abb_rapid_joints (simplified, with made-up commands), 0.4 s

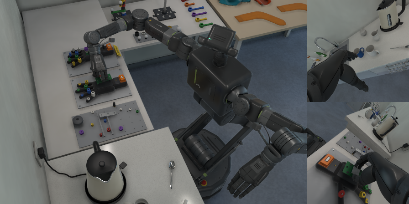R joints 109 76 -102 82 130 -80 -73, 446 -414 958, 1 3 -100, 24 97 3, 23, tips 15 28 124, 23 66 125, 7 66 125, -10 42 56, -22 42 51. L joints 33 105 12 94 105 -91 7, 351 502 1201, 0 0 -100, -100 0 0, 96, tips 15 12 123, 21 -106 124, 4 -106 125, -13 -107 122, -28 -104 102. Torso joints 241. Base. Camera 914 705 2250, -37 -50 -78, -83 55 4
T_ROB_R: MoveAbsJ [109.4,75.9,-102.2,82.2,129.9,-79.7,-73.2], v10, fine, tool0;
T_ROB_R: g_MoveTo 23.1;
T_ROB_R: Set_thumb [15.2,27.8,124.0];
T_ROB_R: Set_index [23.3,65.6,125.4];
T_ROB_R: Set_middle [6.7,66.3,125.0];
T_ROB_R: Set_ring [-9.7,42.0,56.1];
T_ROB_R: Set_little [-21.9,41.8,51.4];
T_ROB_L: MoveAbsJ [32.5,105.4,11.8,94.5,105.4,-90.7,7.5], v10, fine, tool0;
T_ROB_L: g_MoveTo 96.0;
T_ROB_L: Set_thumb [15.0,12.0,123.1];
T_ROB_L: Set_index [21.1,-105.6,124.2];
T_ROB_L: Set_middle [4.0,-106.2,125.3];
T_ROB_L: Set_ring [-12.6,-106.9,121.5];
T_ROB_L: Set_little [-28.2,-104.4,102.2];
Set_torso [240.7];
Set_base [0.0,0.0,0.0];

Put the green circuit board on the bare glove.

T_ROB_R: MoveAbsJ [108.6,75.9,-102.0,82.2,129.6,-79.3,-73.4], v20, fine, tool0;
T_ROB_R: g_MoveTo 8.2;
T_ROB_R: Set_thumb [16.4,43.5,120.0];
T_ROB_R: Set_index [22.2,56.8,123.1];
T_ROB_R: Set_middle [6.4,59.3,122.7];
T_ROB_R: Set_ring [-9.8,42.1,55.8];
T_ROB_R: Set_little [-21.6,41.8,51.4];
